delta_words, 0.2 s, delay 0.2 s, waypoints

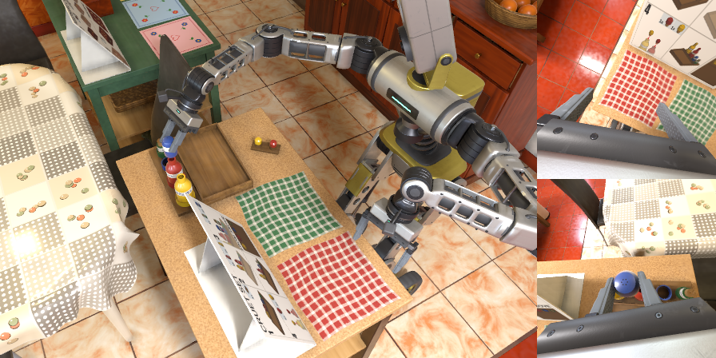R -286 960 902, -50 76 -41, -64 0 77, 39. L 262 948 543, -25 94 -23, -68 0 73, 110. Base. Camera 1181, 0 78 63, 100 0 0

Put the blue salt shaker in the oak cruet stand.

R left 18 down 20 away 39 cw 5 close 10 L left 1 away 1 tipaway 0 B500500500
